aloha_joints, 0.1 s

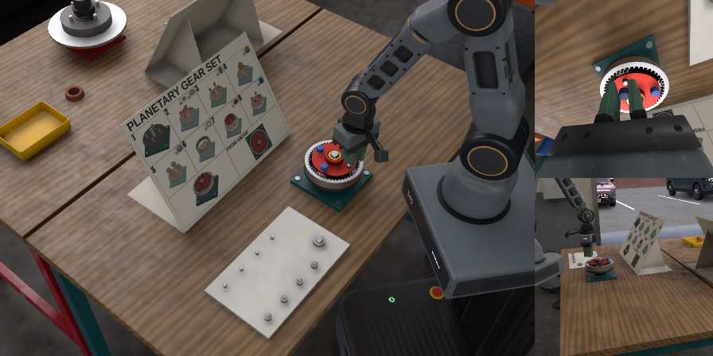R joints 37 13 141 0 26 -154, 285 -171 123, -1 0 -100, 89 45 0, 16. Torso joints 586. Base. Camera 653 771 1189, -11 -64 -76, -99 17 0
[0.649, 0.219, 2.468, -0.002, 0.461, -2.686, 0.17, 0.586, 0.000, 0.000, 0.000]

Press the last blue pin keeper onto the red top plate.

[0.648, 0.221, 2.467, -0.004, 0.460, -2.680, 0.08, 0.586, 0.000, 0.000, 0.000]
